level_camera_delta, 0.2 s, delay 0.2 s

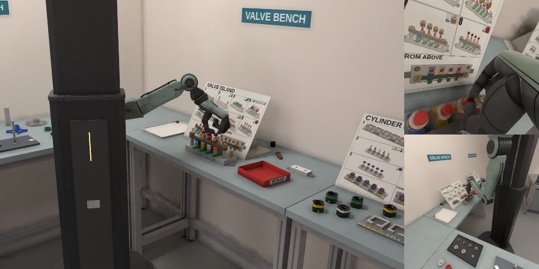R 78 561 1723, 0 100 0, 100 0 -5, 4, tips 22 39 129, 24 69 131, 8 54 76, -13 51 67. Base. Camera 666, 1 31 95, 100 -3 0

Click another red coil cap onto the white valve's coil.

R500507500500500500496t501507497i501494497m500499501r500500501 B500500500
